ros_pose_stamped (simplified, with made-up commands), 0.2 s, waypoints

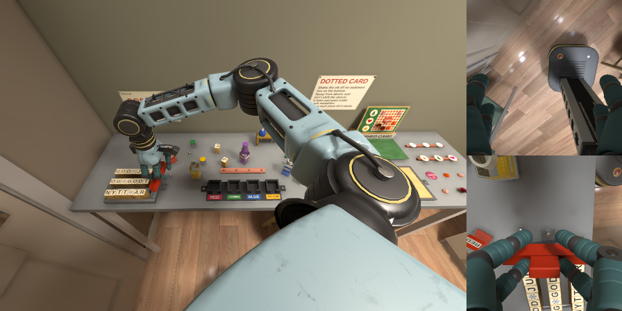R 521 -131 96, -2 -1 -100, -62 78 1, 23, tips 19 -20 131, 19 19 131, -19 23 132, -19 -23 132. L 282 259 297, 0 0 -100, 0 -100 0, 112, tips 19 66 131, 19 -66 131, -19 -66 131, -19 66 131. Base. Head -46 50. Camera 108 -54 591, 45 -46 -77, -71 -70 0
right_pose: {position: {x: 0.5214, y: -0.1306, z: 0.0957}, orientation: {x: 0.331, y: -0.944, z: 0.000, w: 0.008}}
right_gripper: {position: 0.0230}
right_thumb: {thumb_x: 0.0187, thumb_y: -0.0199, thumb_z: 0.1312}
right_index: {index_x: 0.0186, index_y: 0.0193, index_z: 0.1308}
right_middle: {middle_x: -0.0186, middle_y: 0.0227, middle_z: 0.1317}
right_ring: {ring_x: -0.0186, ring_y: -0.0226, ring_z: 0.1316}
left_pose: {position: {x: 0.2825, y: 0.2593, z: 0.2968}, orientation: {x: -1.000, y: 0.000, z: 0.000, w: 0.000}}
left_gripper: {position: 0.1117}
left_thumb: {thumb_x: 0.0186, thumb_y: 0.0661, thumb_z: 0.1311}
left_index: {index_x: 0.0186, index_y: -0.0661, index_z: 0.1310}
left_middle: {middle_x: -0.0186, middle_y: -0.0661, middle_z: 0.1310}
left_ring: {ring_x: -0.0186, ring_y: 0.0661, ring_z: 0.1310}
base: {forward: 0.0000, left: 0.0000, turn_left: 0.000}
head: {pan: -0.794, tilt: 0.873}

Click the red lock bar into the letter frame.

right_pose: {position: {x: 0.5329, y: -0.1109, z: 0.0777}, orientation: {x: 0.384, y: -0.923, z: 0.001, w: -0.001}}
right_index: {index_x: 0.0186, index_y: 0.0196, index_z: 0.1309}
right_middle: {middle_x: -0.0186, middle_y: 0.0037, middle_z: 0.1257}
right_ring: {ring_x: -0.0186, ring_y: -0.0056, ring_z: 0.1256}
left_pose: {position: {x: 0.2817, y: 0.2585, z: 0.2970}, orientation: {x: -1.000, y: 0.000, z: 0.000, w: 0.000}}
base: {forward: -0.0002, left: 0.0002, turn_left: 0.000}
